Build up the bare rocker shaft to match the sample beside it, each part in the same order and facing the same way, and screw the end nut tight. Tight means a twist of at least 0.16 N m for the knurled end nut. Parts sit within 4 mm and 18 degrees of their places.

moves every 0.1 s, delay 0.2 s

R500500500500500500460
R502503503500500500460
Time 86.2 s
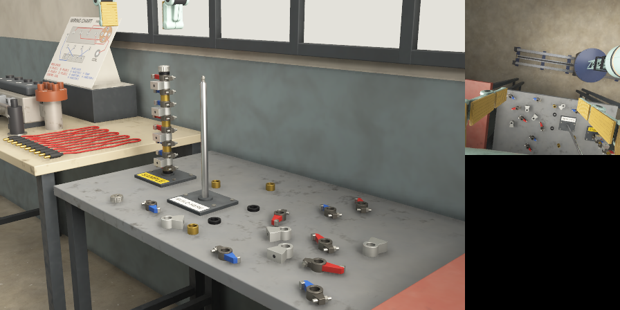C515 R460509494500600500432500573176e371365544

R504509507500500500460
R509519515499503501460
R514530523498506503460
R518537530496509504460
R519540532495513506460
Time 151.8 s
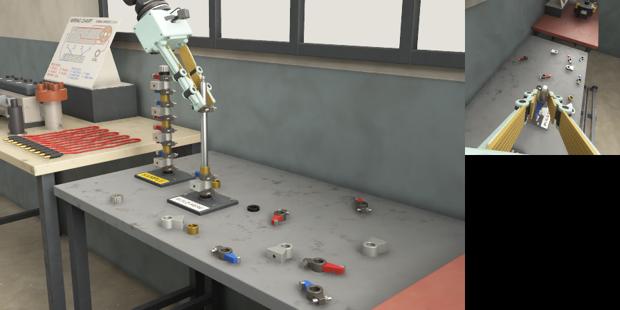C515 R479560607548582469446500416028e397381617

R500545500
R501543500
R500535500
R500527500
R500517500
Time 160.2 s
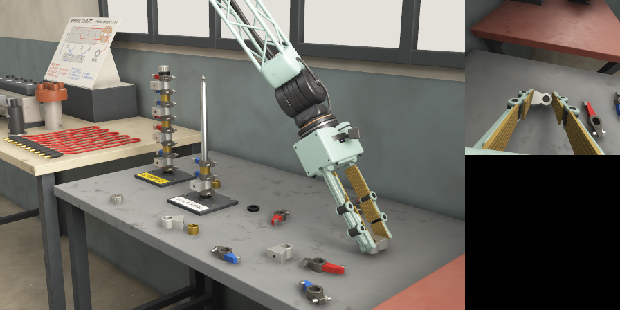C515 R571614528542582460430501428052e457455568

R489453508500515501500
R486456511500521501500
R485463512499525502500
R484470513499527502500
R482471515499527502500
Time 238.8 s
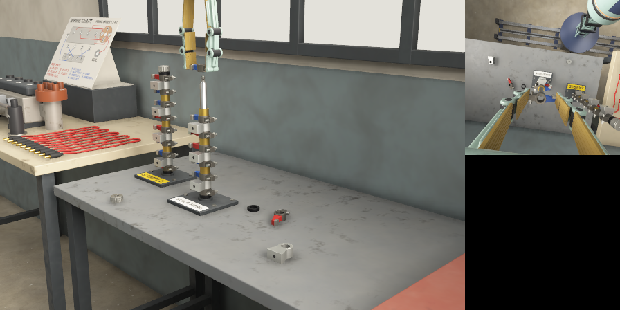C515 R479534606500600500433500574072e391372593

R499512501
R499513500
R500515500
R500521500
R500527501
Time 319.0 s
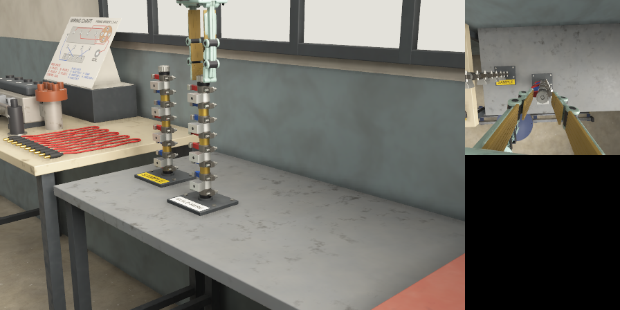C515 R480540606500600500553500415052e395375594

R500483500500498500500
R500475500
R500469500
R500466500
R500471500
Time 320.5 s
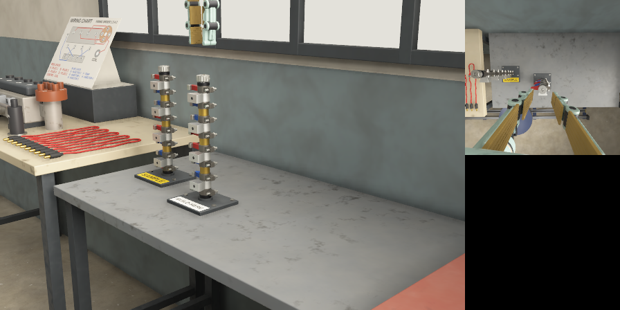C515 R480518606500600500556500417052e383367592

hold
hold
hold
hold
hold
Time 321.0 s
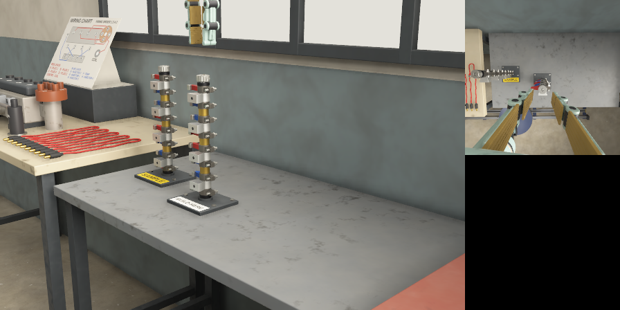C515 R480518606500600500556500417052e383367592

done
